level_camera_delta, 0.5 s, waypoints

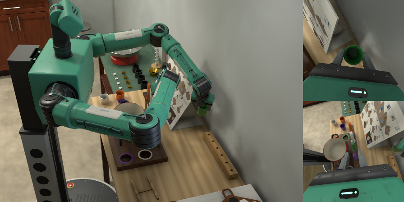R 50 966 1410, -18 77 62, 96 1 28, 28. L 290 1117 1514, 17 89 41, 93 0 -38, 56. Base. Camera 1309, 1 58 81, 100 -2 0

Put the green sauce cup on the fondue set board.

R500499500500500500500 L434376527492553512497 B500500500
